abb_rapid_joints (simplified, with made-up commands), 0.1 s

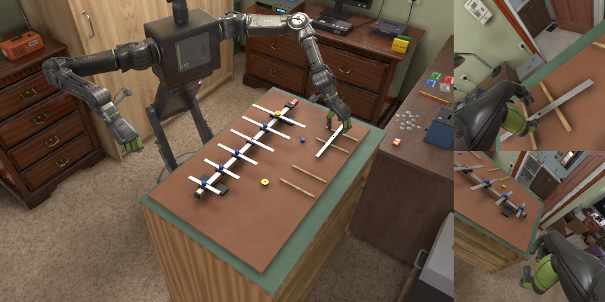R joints 88 107 -85 124 91 -56 3, 350 -420 1014, 0 0 -100, 97 26 0, 15, tips 18 26 107, 17 68 107, 6 43 74, -10 40 66, -21 39 60. L joints 99 44 -121 73 70 -45 61, 642 350 927, 0 0 -100, -95 -30 0, 35, tips 15 -21 125, 24 -72 125, 6 -72 125, -10 -40 66, -21 -39 60. Torso joints 434. Base. Camera 1346 -650 1926, -60 39 -70, 56 83 -3
T_ROB_R: MoveAbsJ [88.3,106.8,-84.9,124.1,90.5,-55.8,3.1], v10, fine, tool0;
T_ROB_R: g_MoveTo 14.9;
T_ROB_R: Set_thumb [17.6,25.7,106.6];
T_ROB_R: Set_index [17.4,68.0,107.5];
T_ROB_R: Set_middle [6.2,43.3,74.0];
T_ROB_R: Set_ring [-9.6,40.3,65.7];
T_ROB_R: Set_little [-21.2,38.9,59.5];
T_ROB_L: MoveAbsJ [99.5,44.4,-120.6,72.9,70.2,-45.4,60.5], v10, fine, tool0;
T_ROB_L: g_MoveTo 35.4;
T_ROB_L: Set_thumb [14.9,-21.1,124.7];
T_ROB_L: Set_index [23.9,-71.5,125.3];
T_ROB_L: Set_middle [6.0,-71.5,125.2];
T_ROB_L: Set_ring [-9.8,-40.1,65.9];
T_ROB_L: Set_little [-21.5,-39.2,59.6];
Set_torso [433.5];
Set_base [0.0,0.0,0.0];

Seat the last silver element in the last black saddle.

T_ROB_R: MoveAbsJ [88.3,106.7,-84.9,124.1,90.5,-55.8,3.1], v10, fine, tool0;
T_ROB_R: g_MoveTo 15.2;
T_ROB_R: Set_thumb [17.5,25.4,107.2];
T_ROB_R: Set_index [17.4,68.0,107.4];
T_ROB_R: Set_middle [6.2,43.4,73.7];
T_ROB_R: Set_ring [-9.7,40.0,64.9];
T_ROB_R: Set_little [-20.7,39.4,59.7];
T_ROB_L: MoveAbsJ [97.5,43.8,-120.5,71.8,69.2,-44.1,61.4], v80, fine, tool0;
T_ROB_L: g_MoveTo 24.6;
T_ROB_L: Set_thumb [14.9,-27.1,124.7];
T_ROB_L: Set_index [23.9,-66.5,125.3];
T_ROB_L: Set_middle [6.0,-66.6,125.2];
T_ROB_L: Set_ring [-9.9,-40.3,65.7];
T_ROB_L: Set_little [-21.0,-39.3,59.6];
Set_base [0.0,0.1,0.0];
